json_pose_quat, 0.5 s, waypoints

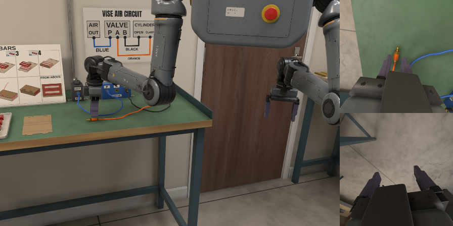R 245 -186 79, 0 0 -100, 0 -100 0, 94. L 187 583 40, -3 6 -100, 89 46 0, 30. Base. Camera -1046 55 545, 92 15 -35, 17 -98 4
{"right": {"position": [0.245, -0.186, 0.079], "rotation": [0.000, 1.000, 0.000, 0.000], "gripper": 0.094}, "left": {"position": [0.187, 0.583, 0.040], "rotation": [0.030, -0.517, -0.855, -0.016], "gripper": 0.030}, "base": [0.000, 0.000, 0.000]}

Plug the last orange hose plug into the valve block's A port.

{"left": {"position": [0.186, 0.583, 0.014], "rotation": [0.030, -0.514, -0.857, -0.016]}}
